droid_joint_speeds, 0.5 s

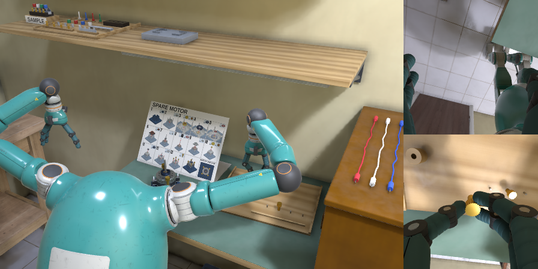R joints 109 109 -64 108 -72 102 -63, 419 -433 1002, 0 -5 -100, 2 -100 5, 8, tips 0 -13 145, 12 11 147, -12 12 146. L joints 125 109 -53 121 -51 116 -37, 320 341 1095, 0 0 -100, 0 -100 0, 126, tips 0 75 145, 12 -74 147, -12 -74 147. Torso joints 376. Camera -834 -500 1815, 86 20 -46, 22 -98 0

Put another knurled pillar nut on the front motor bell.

[0.44, -0.53, 0.04, 0.17, 0.19, 0.17, -0.59, 1.00, 0.000, 0.000, 0.000, 0.000, 0.000, 0.000, 0.000, 0.000, 0.000, 0.00, 0.00, 0.00, 0.00, 0.00, 0.00, 0.00, 0.00, 0.000, 0.000, 0.000, 0.000, 0.000, 0.000, 0.000, 0.000, 0.000, 0.001]
